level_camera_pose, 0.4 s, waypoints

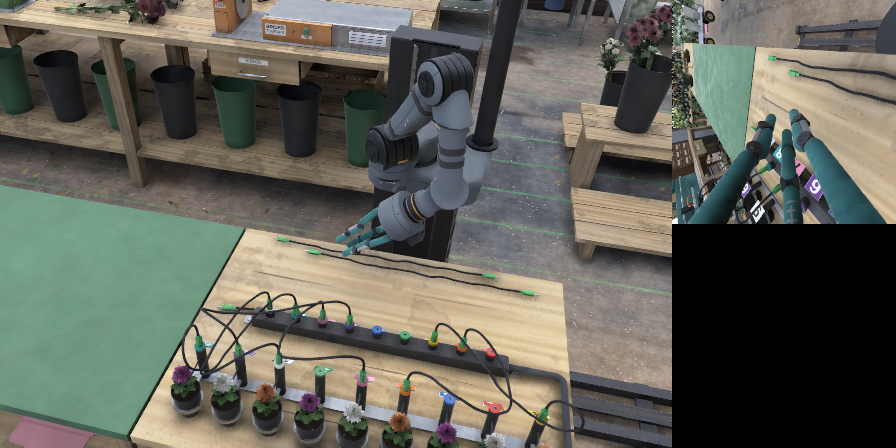R 47 943 1081, -70 69 19, 58 41 70, 26. Base. Camera 1861, 1 63 78, 100 -2 0
R512736520430569519558541570026 B500500500

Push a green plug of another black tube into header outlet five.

R502754540421558521550541576026
